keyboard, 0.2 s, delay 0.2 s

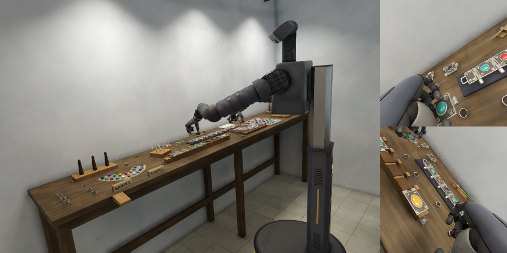R 308 414 1802, 1 100 0, -93 1 37, 29, tips 16 17 107, 16 77 108, 7 44 75, -10 40 66, -22 39 60. L -14 436 1669, -1 100 1, 78 1 -62, 23, tips 17 -21 106, 17 -72 108, 6 -45 63, -10 -42 56, -22 -42 51. Base. Camera 521, -2 22 98, 100 9 0

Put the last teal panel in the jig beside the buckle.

R> x1 L> d46 w11 e2 x15
